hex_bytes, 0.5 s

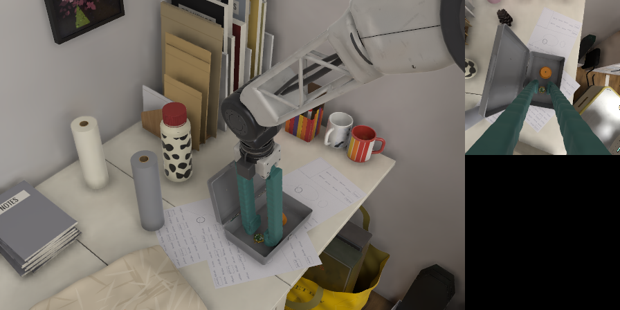R 95 915 735, 11 99 13, 79 0 -61, 31. Camera 946, 2 68 74, 100 -3 0

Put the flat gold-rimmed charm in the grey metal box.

8687CF63C7FA7F37FEC23
